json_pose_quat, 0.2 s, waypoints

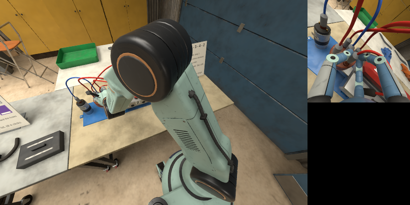R 539 343 210, 87 30 -39, 36 -93 11, 10, tips 0 -24 150, 4 4 143, -7 6 144. Base. Head -20 55. Camera 38 186 697, 54 -20 -82, -34 -94 0
{"arm": {"position": [0.539, 0.343, 0.210], "rotation": [0.058, -0.812, -0.185, -0.550], "gripper": 0.010, "thumb": [0.000, -0.024, 0.150], "index": [0.004, 0.004, 0.143], "middle": [-0.007, 0.006, 0.144]}, "base": [0.000, 0.000, 0.000], "head": [-0.348, 0.959]}

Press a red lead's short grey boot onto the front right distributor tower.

{"arm": {"position": [0.540, 0.343, 0.203], "rotation": [0.057, -0.813, -0.185, -0.550], "gripper": 0.000, "thumb": [0.000, -0.006, 0.144], "index": [-0.007, -0.005, 0.135], "middle": [0.006, -0.006, 0.135]}, "base": [0.001, 0.000, 0.000]}
